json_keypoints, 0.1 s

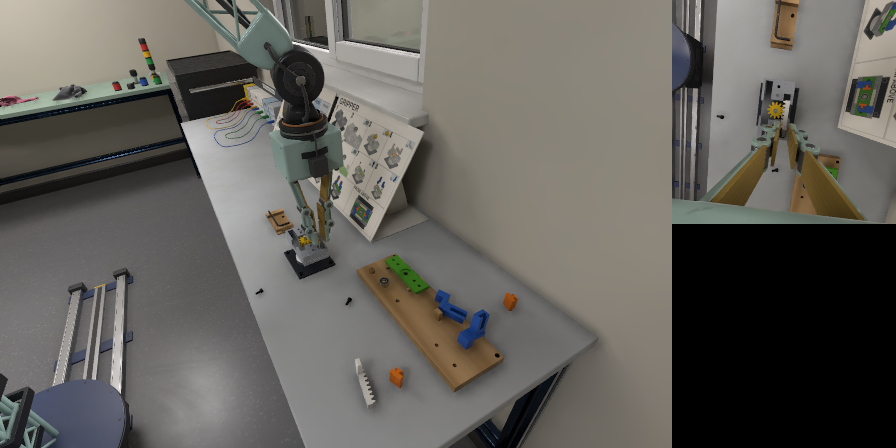R 899 -201 100, 0 0 -100, 100 1 0, 15. Base. Camera 696 -780 557, 32 75 -58, 89 -45 -8
{"arm": {"points": [898.6, -201.4, 219.5, 881.3, -201.4, 99.5, 916.1, -201.0, 99.5]}, "base": [0.0, 0.0, 0.000]}

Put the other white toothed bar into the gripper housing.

{"arm": {"points": [897.9, -204.4, 236.5, 880.5, -204.3, 116.5, 915.4, -203.9, 116.5]}, "base": [0.1, -0.2, 0.000]}
